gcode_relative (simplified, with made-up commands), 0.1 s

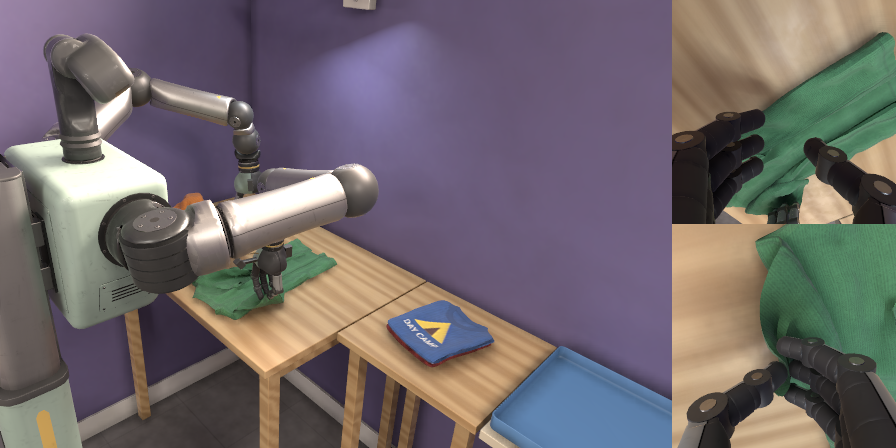R 450 -21 46, 3 8 -100, 14 99 9, 0, tips 0 -6 142, 23 4 144, 0 11 147, -23 6 145. L 566 205 140, 0 -13 -99, 82 -57 8, 33, tips 0 26 145, 23 -24 147, 0 -24 147, -23 -24 146. Base. Camera -242 -913 788, 65 63 -43, 71 -70 6

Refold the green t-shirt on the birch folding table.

T1 G91 G1 X-0.6 Y3.3 Z4.1 A0.0 B0.0 C1.2 S0.5
T2 G91 G1 X0.0 Y0.0 Z0.0 A0.0 B0.0 C0.0 S32.4
